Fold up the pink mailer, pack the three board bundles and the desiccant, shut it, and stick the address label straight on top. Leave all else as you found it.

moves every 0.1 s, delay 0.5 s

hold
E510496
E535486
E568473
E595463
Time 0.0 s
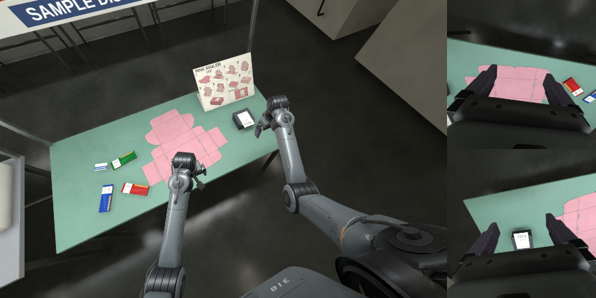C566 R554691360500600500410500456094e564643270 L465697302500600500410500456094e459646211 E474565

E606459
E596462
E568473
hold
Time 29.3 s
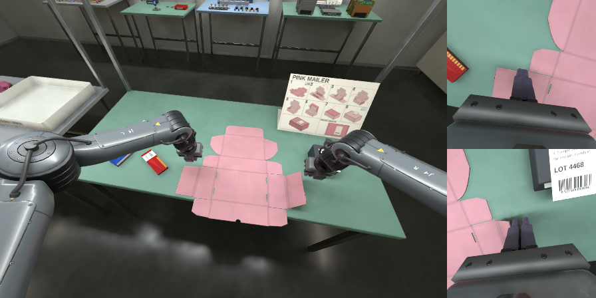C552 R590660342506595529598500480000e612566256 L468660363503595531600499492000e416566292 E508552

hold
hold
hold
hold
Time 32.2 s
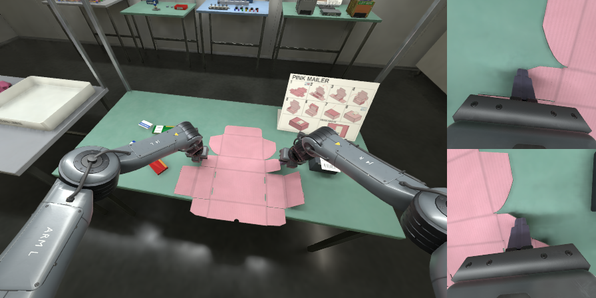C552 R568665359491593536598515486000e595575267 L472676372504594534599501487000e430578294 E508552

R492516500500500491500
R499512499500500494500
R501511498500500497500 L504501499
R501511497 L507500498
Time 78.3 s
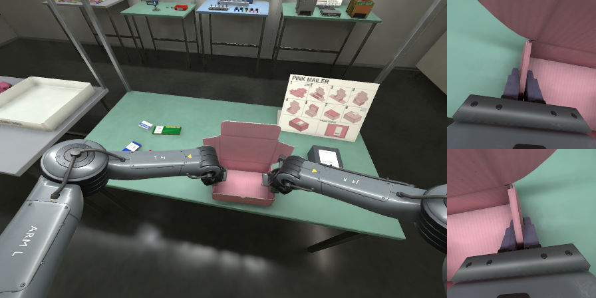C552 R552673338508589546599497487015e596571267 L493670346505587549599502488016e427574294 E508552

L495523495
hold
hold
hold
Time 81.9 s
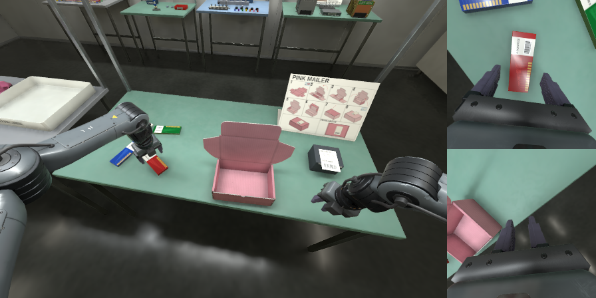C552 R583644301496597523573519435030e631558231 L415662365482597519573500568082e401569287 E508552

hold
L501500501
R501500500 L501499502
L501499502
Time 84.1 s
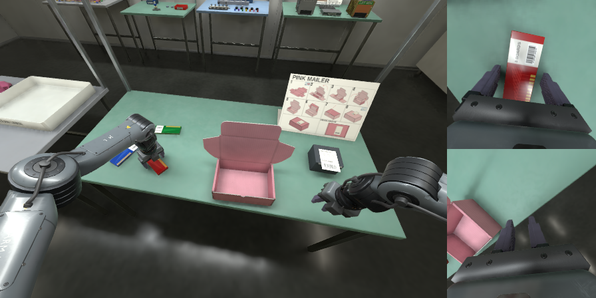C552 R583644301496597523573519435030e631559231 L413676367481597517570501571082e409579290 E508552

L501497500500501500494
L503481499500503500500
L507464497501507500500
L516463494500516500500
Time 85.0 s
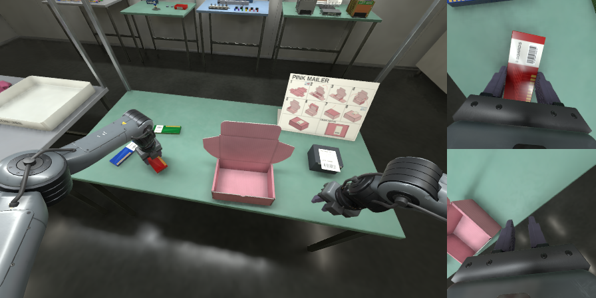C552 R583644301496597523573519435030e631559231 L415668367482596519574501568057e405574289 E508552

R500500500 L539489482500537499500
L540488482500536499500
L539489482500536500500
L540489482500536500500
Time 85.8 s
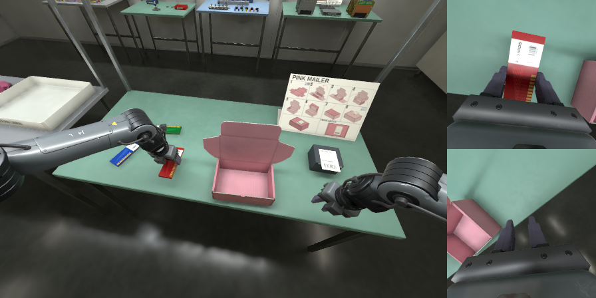C552 R583645301496597523573519435030e631559231 L446654352506597525596500474057e395561284 E508552

L546496487500527500500
L548497489500524500500
L550499491500522500500
L550500493500520500500
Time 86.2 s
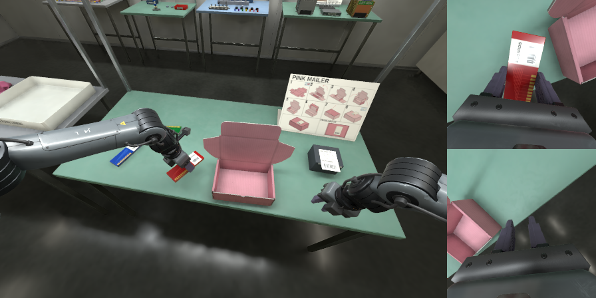C552 R583645301496597523573519435030e631559231 L463651344518597517569500428057e400557286 E508552

L552500493500518499500
L552501494500518499500
L550504494500517500500
L545509495500515500500
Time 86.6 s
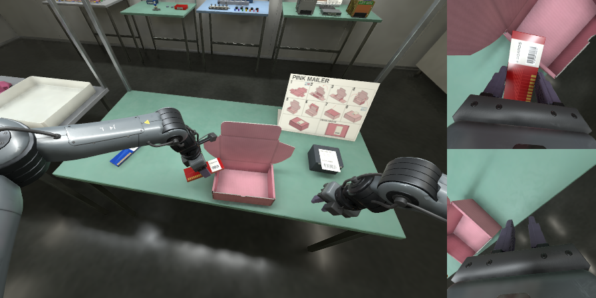C552 R583645301496597523573519435030e631559231 L484649339524597509534500406057e412555290 E508552

L530522497500510500500
L515536499500505500500
L504547499500502500500
L500548500
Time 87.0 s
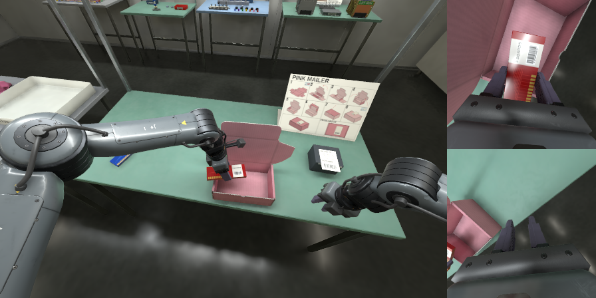C552 R583645301496597523573519435030e631559231 L506649335526597501505500400057e431556293 E508552

L499535500
L499520500
L499508501
hold
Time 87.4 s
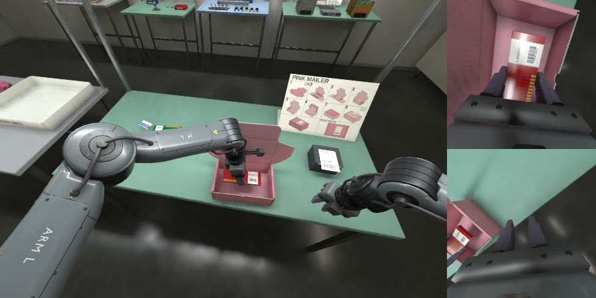C552 R583645301496597523573518435030e631559231 L521659334525597496488499401057e448562293 E508552

L500500500500500500500
L500500500
L500501500500500500512
hold
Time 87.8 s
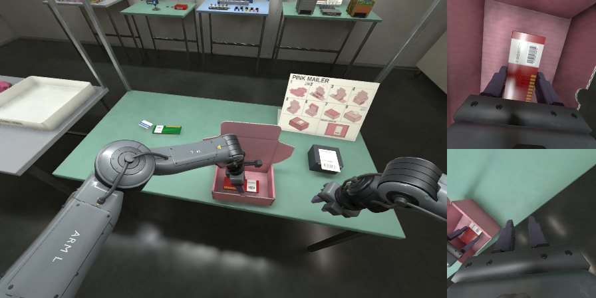C552 R583645301496597523573519435030e631559231 L521675333525597496488499401057e451573293 E508552

hold
hold
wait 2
L500497500
L500482500
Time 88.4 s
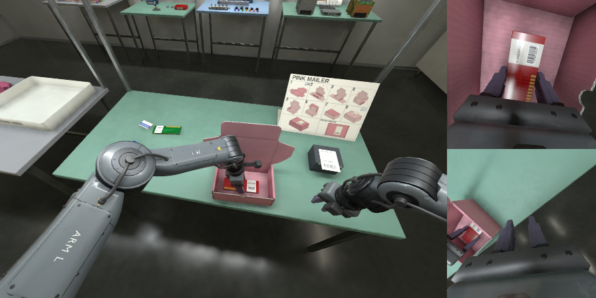C552 R583645301496597523573519435030e631559230 L521675333525597497488500401057e451573293 E508552

L500467501
L500460501
L500460500
L500460499
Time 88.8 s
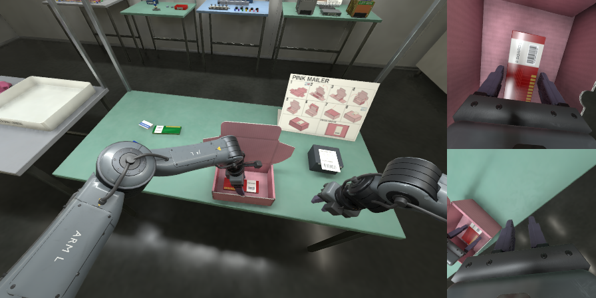C552 R583645301496597523573519435030e631559231 L521675333525597497488500401069e451573293 E508552

L500463499
L500477500
hold
hold
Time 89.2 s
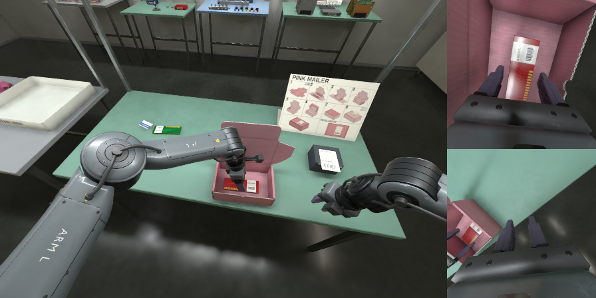C552 R583645301496597523573519435030e631559230 L521664334525597497488500401069e448565293 E508552

hold
hold
hold
hold
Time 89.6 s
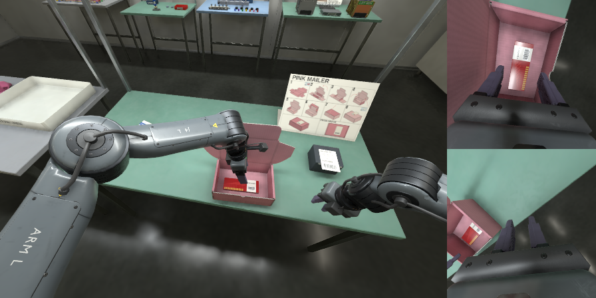C552 R583645301496597523573519435030e631559230 L521649334525597497488500401069e446556292 E508552

L499500500
hold
hold
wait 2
B498505495
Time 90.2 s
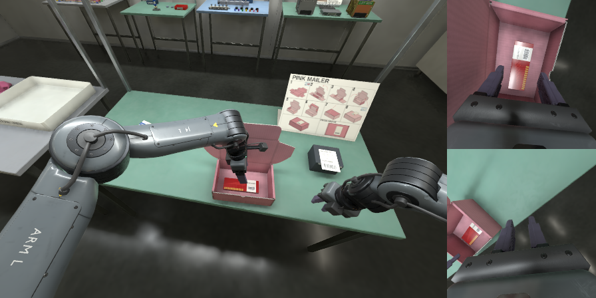C552 R583645301496597523573519435030e631559231 L521649334525597497488500401069e446556292 E508552

B496513487
B493522478
B490530469
B488538461
B486545454
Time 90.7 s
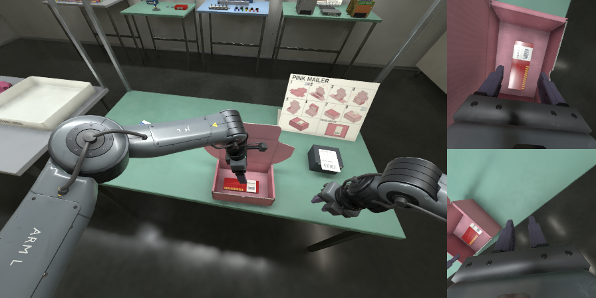C552 R583645301496597523573519435030e631559231 L521649334525597497488500401069e446556292 E508552

B485552447
B483557442
B482561438
B482564436
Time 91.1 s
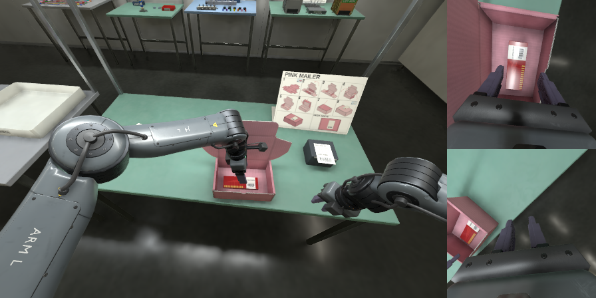C552 R583645301496597523573519435030e632559233 L521649334525597497488500401069e446556292 E508552

B482565434
B482565433
B482564434
B482562437
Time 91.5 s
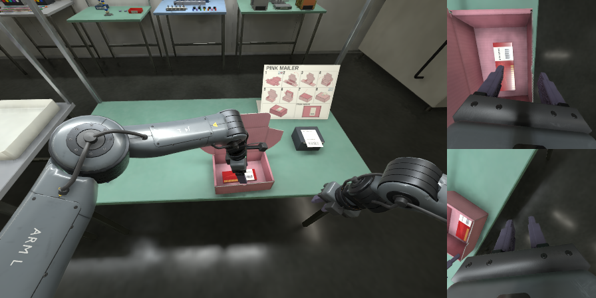C552 R583645301496597523573519435030e633559234 L521649334525597497488500401069e447556292 E508552

B483558441
B484554446
B486548452
B488540459
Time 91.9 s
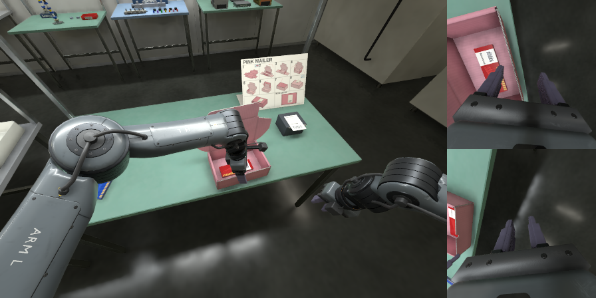C552 R583645301496597523573519435030e634559235 L521649334525597497488500401069e447556292 E508552

B490532466
B492524474
B495516483
B498507493
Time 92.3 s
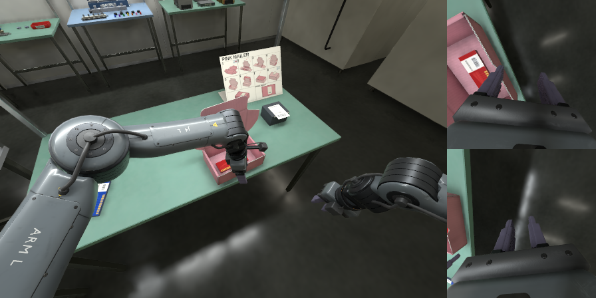C552 R583645301496597523573519435030e633559234 L521649333525597497488500401069e447556292 E508552

hold
hold
hold
hold
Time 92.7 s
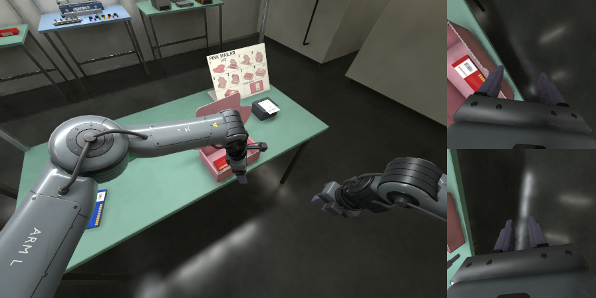C552 R583645301496597523573519435030e632559232 L521649333525597497488500401069e446556292 E508552

hold
hold
L482499487500499500500
L463498473501497499506
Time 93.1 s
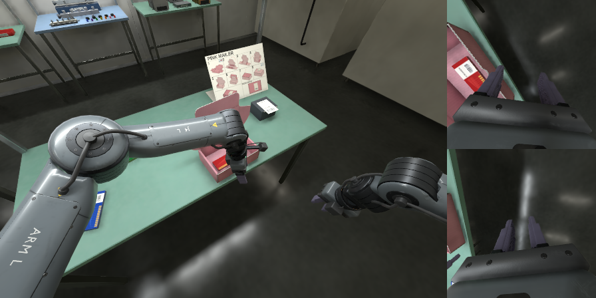C552 R583645301496597523573519435030e631559230 L521649334525597497488500401069e446556292 E508552

L454498468501496499500
L454498468500497499512
L457497470500497499500
L457498473500496499500
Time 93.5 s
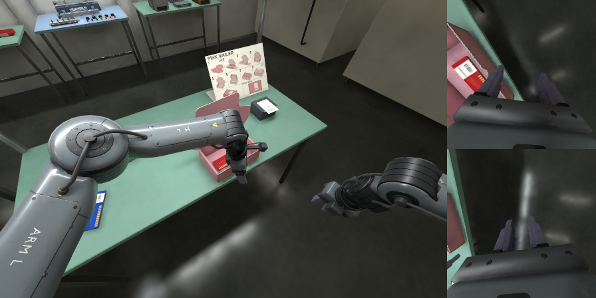C552 R583645301496597523573519435030e631559230 L520649333525597497488500401069e446556292 E508552

L456500480500496499500
L455501487501495498500
L455502495501494498500e456501479
L455503501501494499500
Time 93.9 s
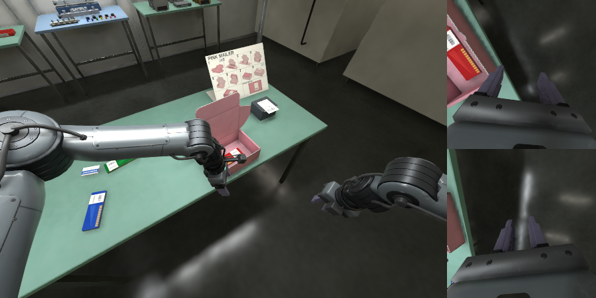C552 R583645301496597523573519435030e631559230 L500648319527596500493502400071e421553291 E508552

L455503509501494498500
L454504515501493498500
L454504522501492498500
L454505526501492498500
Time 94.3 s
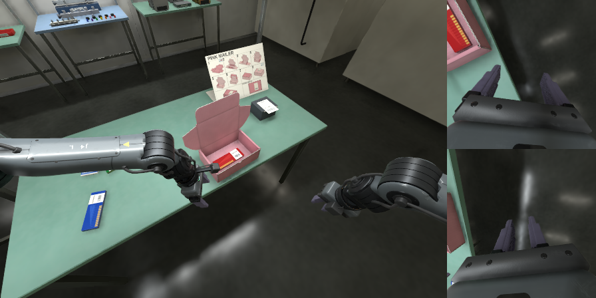C552 R583645301496597523573519435030e631559230 L481648312529596503500503400081e399553284 E508552

L454506528502492497500e480506482
L453506528502491497500
L453505528502491498500
L453505528502491498500e487513487
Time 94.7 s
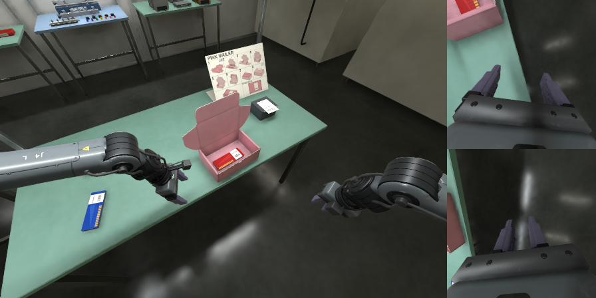C552 R583645301496597523573519435030e631559230 L461649317531595508511505401081e382555274 E508552

L454505528502491498500e489514489
L453506528502492498500e492510492
L453505528502492498500e496506496
L453505528502491497500e498504498
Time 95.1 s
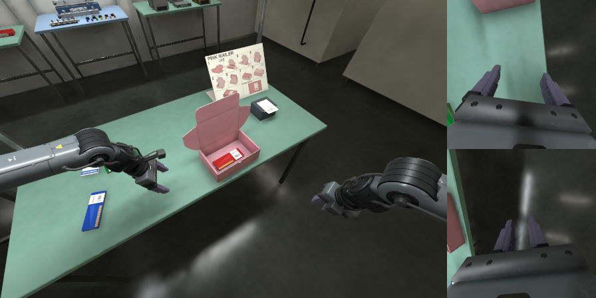C552 R583645301496597523573519435030e631559230 L440652329534593514524506403081e372559266 E508552

L454505528502491497500
L454505528502492498500
L454505529502492498500
L453506529502491498500
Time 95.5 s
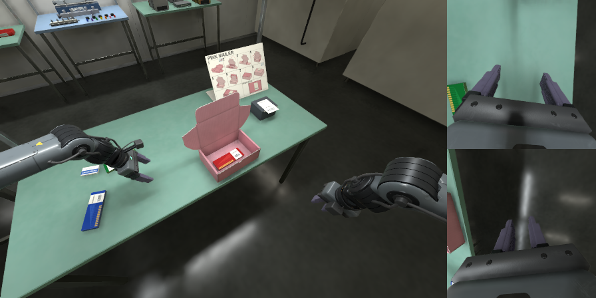C552 R583645301496597523573519435030e631559230 L419654341535591521536508407081e368564262 E508552

L453505528502491498500
L454506527502492498500
L461514523502493498500
L471521518502494499500
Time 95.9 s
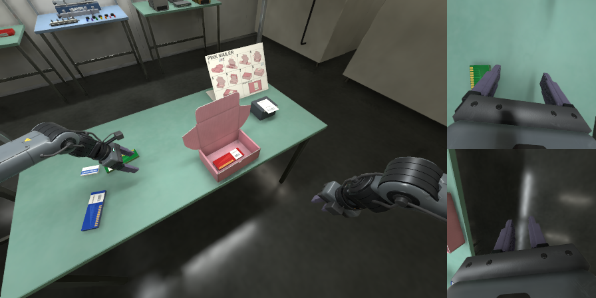C552 R583644301496597523573519435030e631559230 L399656354536589528548508413081e368566263 E508552

L484515509
L495505503
L499500501500499500500
hold
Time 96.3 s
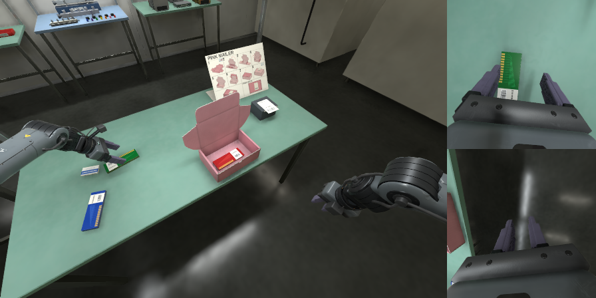C552 R583644301496597523573519435030e631559230 L379659366535587535559508420081e374571269 E508552

L501502500
L500511499
L500520499
L500524499
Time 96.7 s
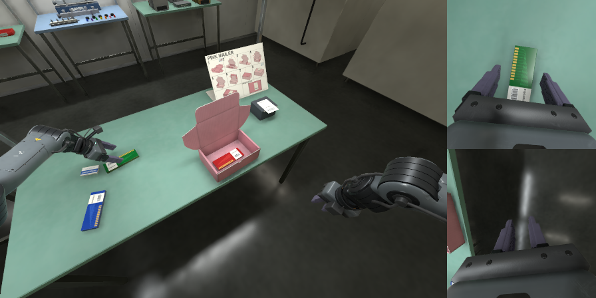C552 R583644301496597523573519435030e631559231 L373664369535586537562509422081e380578275 E508552

L501523500
L500515500
hold
hold
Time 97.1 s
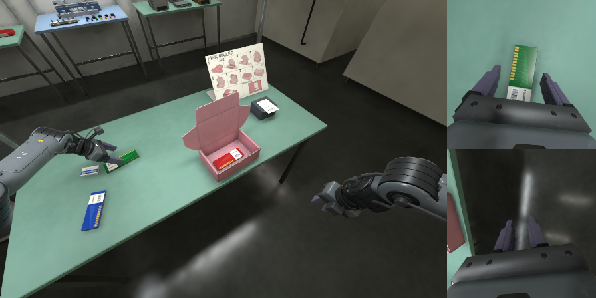C552 R583644301496597523573519435030e631559230 L373667369534586537562508422081e381579275 E508552

L500499500500500500472
hold
hold
hold
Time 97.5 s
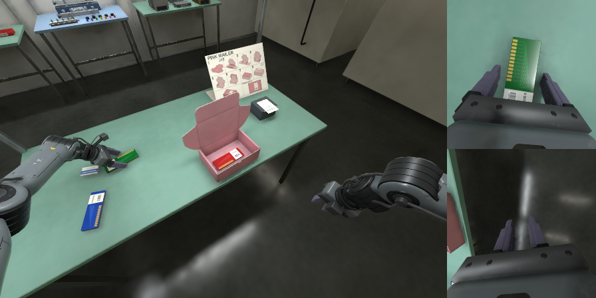C552 R583644301496597523573519435030e631559231 L373675369535586537563508422081e384586276 E508552

hold
hold
L501497500
L504481499500500500494
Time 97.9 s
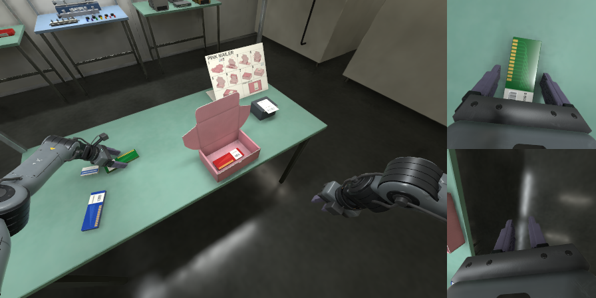C552 R583644301496597523573519435030e631559230 L373674369535586537563508422074e384586276 E508552

L510464498
L521464495
L534474490499501499500
L545484486
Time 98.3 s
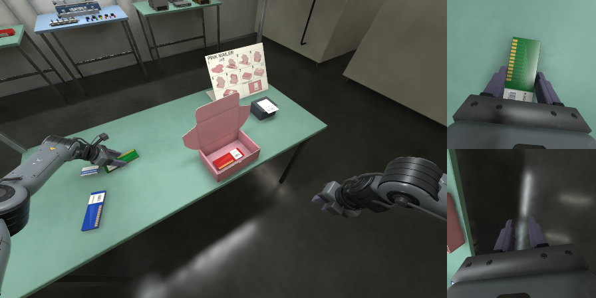C552 R583644301496597523573519435030e631559230 L373674369534586537563508422057e384586276 E508552

L551489485499501499500
L552491485499502499500
L552491486
L552491486499501499500
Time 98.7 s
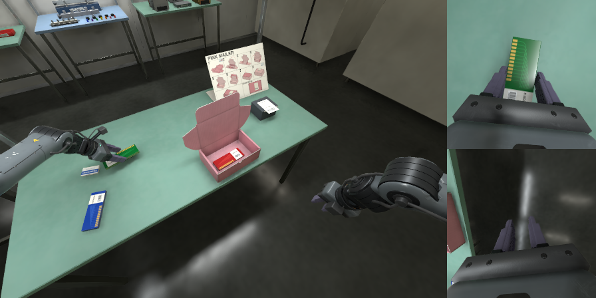C552 R583644301496597523573519435030e631559230 L380662367534586537563508422057e377575271 E508552

Re500500500 L552491485499501499500e501493501
L552491485499501499500
L552491485499501499500
L552491485499502499500
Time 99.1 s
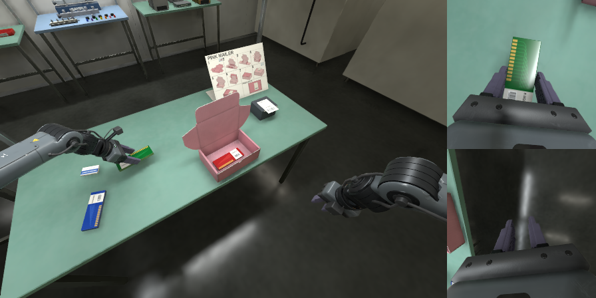C552 R583644301496597523573519435030e631559230 L402657360536587535561507421057e370570265 E508552

L552491485499502498500
L551492487
L551492489499501499500e517493516
L550492493e523494520
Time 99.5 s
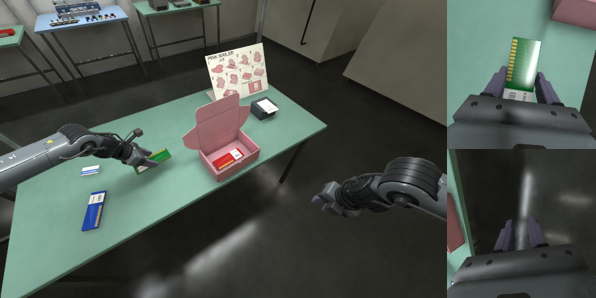C552 R583645301496597523573519435030e631559231 L425654354537587534560505420057e370568265 E508552

L549493499499501499500e525497521
L549495505499501499500
L548497510
L546498516500501500500
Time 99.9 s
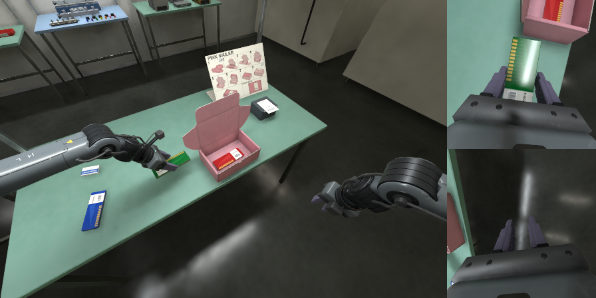C552 R583645301496597523573519435030e631559231 L448650348539586532559503419057e374567270 E508552

L545499521
L545499526500501499500
L544501530
L543502532
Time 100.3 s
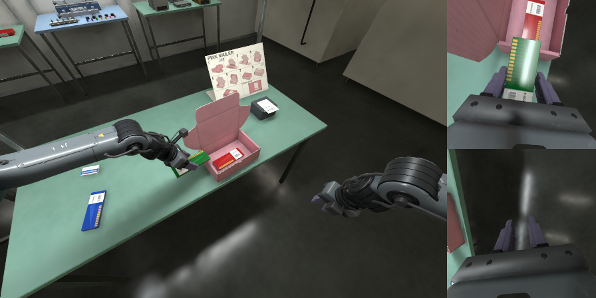C552 R583644301496597523573519435030e631559231 L470648348540587530558501418057e386565279 E508552

L542503531500500500500
L533514524
L522526517
L509541508
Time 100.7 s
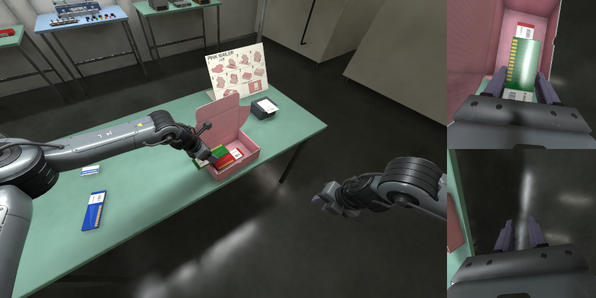C552 R583644301496597523573518435030e631559231 L490648358541587529557500418057e405566289 E508552

L502547503
L498538501
L498523501
L499509501
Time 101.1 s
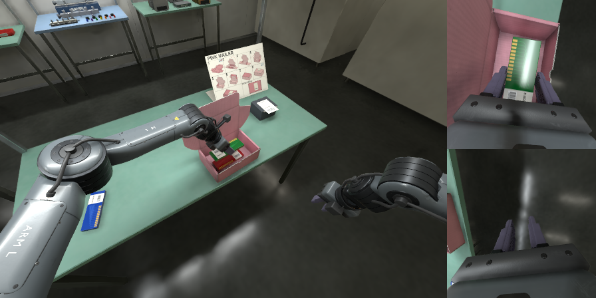C552 R583644301496597523573518435030e631559230 L506653369541587528556500417057e429570294 E508552

hold
L498502499
hold
L500500500500500500500
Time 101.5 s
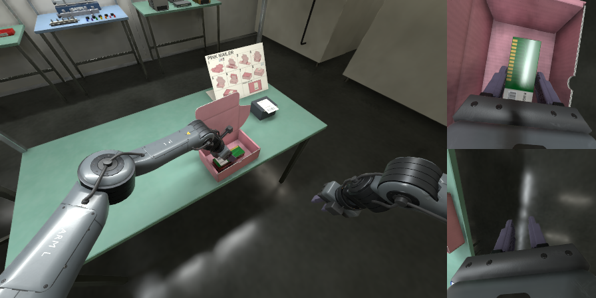C552 R583644301496597523573518435030e631559231 L508669371541587528557500418057e438581294 E508552

hold
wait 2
L500500500500500500512
hold
hold
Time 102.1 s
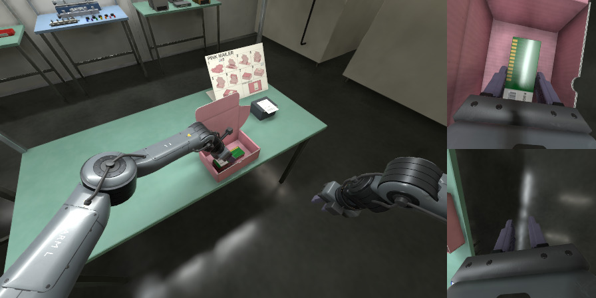C552 R583644301496597523573519435030e631559230 L508670371541586529557501418057e438583293 E508552

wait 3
L500499499
L499482499499500500500
L498461500
L495451499
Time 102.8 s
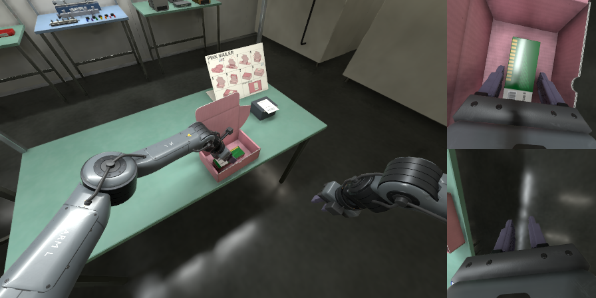C552 R583644301496597523573519435030e631559230 L508670371541586529557501418069e438583293 E508552

L491455494499499500500
L480469485498497500500
L468484476497496501506
L459493470496495502500
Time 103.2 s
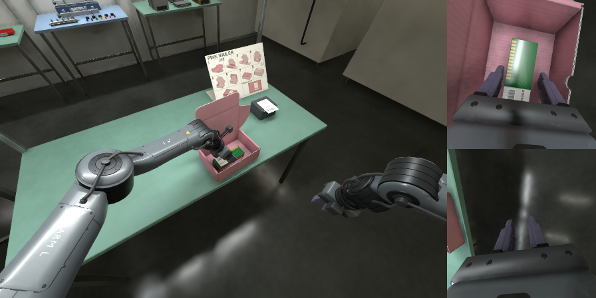C552 R583644301496597523573519435030e631559231 L508665371541587529557500418069e437581294 E508552

L456497468495495502512
L455500468495494501500
L454500469495494501500
L453501470494493502500
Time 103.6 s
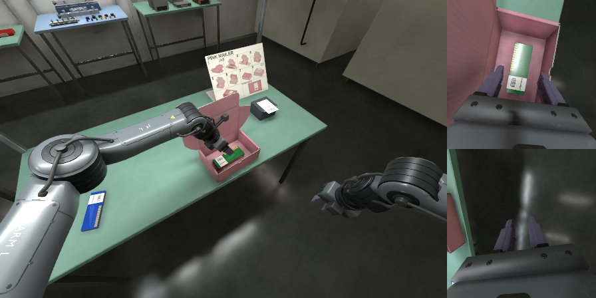C552 R583644301496597523573519435030e631559230 L501648366540587529559499419069e426569294 E508552

L452502472494492503500
L451504474493491503500e468494480
L450505476492489503500e471497480
L449505478491488503500e473500480
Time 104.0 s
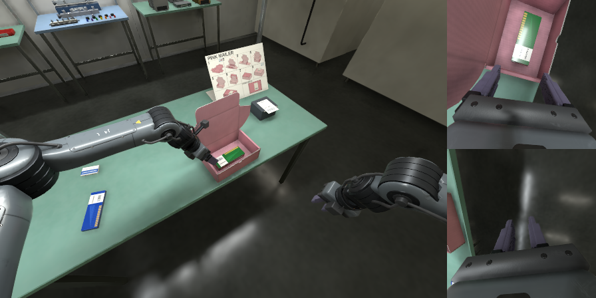C552 R583644301496597523573519435030e631559230 L482647352536590526566496425081e404566289 E508552

L448507479491488503500e474500479
L448508480490487504500
L447508481490486504500
L447508482490486504500
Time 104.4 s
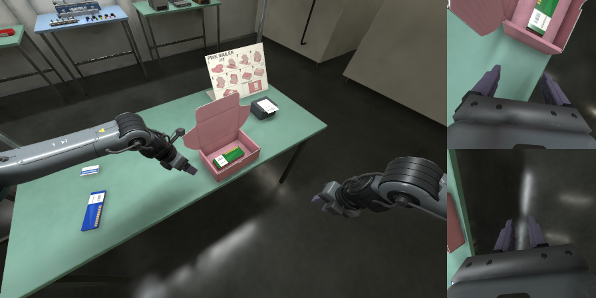C552 R583644301496597523573519435030e631559230 L460647340529593522575492435081e387564280 E508552

L446508482489486504500
L447507482489486504500
L447507482490486505500
L447508482490486505500
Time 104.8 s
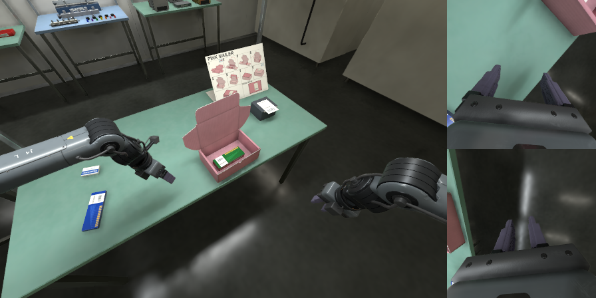C552 R583645301496597523573519435030e631559231 L438651331520597513587488452081e376566271 E508552

L448508482490486504500e491495488
L448508482490486504500e494493491
L447506482490486504500
L447507481490486505500
